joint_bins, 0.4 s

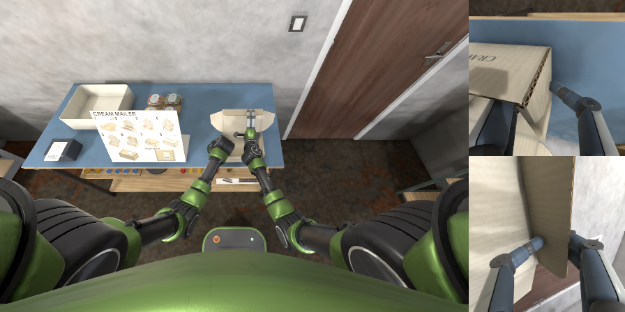R joints -21 5 80 -58 -24 62, 695 -80 1034, 92 -1 39, -39 1 92, 12, tips 0 -14 144, 12 14 146, -12 14 145. L joints -23 11 78 -35 -81 -61, 581 68 826, 35 -21 -91, 11 98 -18, 4, tips 0 10 144, 12 -11 145, -12 -10 145. Torso joints 709. Base. Head 0 62. Camera 98 0 1696, 47 0 -88, 0 -100 0

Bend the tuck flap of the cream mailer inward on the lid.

127 123 165 193 81 63 111 128 111 129 128 145 128 128 143 129 128 128 128 128 128 128 0 128 128 128 128 128 128 128 128 128 128 128 128 128 128 128
